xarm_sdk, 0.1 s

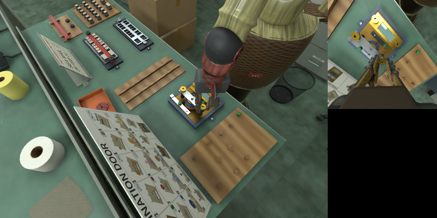R 468 -221 95, 0 1 -100, -19 98 1, 22. Base. Camera 784 -268 635, -44 -15 -88, -24 97 -4
arm.set_servo_cartesian([468.3, -221.3, 94.8, 179.5, -0.2, -169.1])
arm.set_gripper_position(140)
base.move(0.0, 0.0, 0.0)

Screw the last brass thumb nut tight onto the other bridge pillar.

arm.set_servo_cartesian([468.1, -222.4, 95.1, 180.0, -0.3, -193.1])
arm.set_gripper_position(206)
base.move(0.0, -0.1, 0.0)
